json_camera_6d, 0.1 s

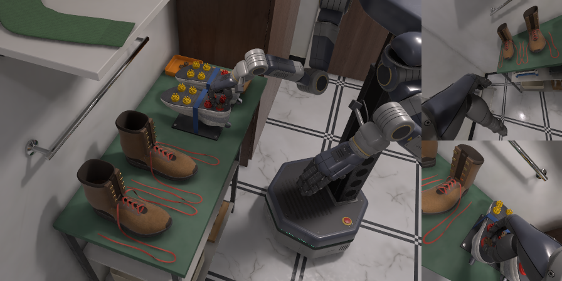R 35 -137 1402, -1 65 76, -95 -24 20, 15, tips 20 31 124, 23 63 126, 6 61 125, -10 40 63, -21 40 56. L 290 102 987, -1 65 76, 97 -17 16, 96, tips 15 12 123, 21 -106 124, 4 -106 125, -13 -107 122, -28 -104 102. Base. Camera 1144, 1 -65 -76
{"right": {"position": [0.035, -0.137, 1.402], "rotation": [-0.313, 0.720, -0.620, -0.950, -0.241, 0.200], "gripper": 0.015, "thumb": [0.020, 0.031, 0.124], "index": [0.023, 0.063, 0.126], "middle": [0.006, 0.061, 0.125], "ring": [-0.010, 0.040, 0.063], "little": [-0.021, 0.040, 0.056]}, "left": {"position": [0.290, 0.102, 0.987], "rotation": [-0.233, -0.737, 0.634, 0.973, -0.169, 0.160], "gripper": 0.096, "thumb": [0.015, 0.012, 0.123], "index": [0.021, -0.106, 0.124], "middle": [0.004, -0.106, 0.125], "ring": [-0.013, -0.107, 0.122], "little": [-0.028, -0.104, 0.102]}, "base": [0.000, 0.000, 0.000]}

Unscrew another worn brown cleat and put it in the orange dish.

{"right": {"position": [0.035, -0.137, 1.401], "rotation": [-0.107, 0.750, -0.653, -0.994, -0.087, 0.063], "gripper": 0.000, "thumb": [0.015, 0.051, 0.117], "index": [0.022, 0.052, 0.122], "middle": [0.006, 0.053, 0.121], "ring": [-0.010, 0.040, 0.061], "little": [-0.021, 0.040, 0.054]}, "left": {"position": [0.290, 0.102, 0.987], "rotation": [-0.233, -0.737, 0.635, 0.973, -0.168, 0.161], "gripper": 0.096, "thumb": [0.015, 0.012, 0.123], "index": [0.021, -0.106, 0.124], "middle": [0.004, -0.106, 0.125], "ring": [-0.013, -0.107, 0.122], "little": [-0.028, -0.104, 0.102]}, "base": [0.000, 0.000, 0.000]}
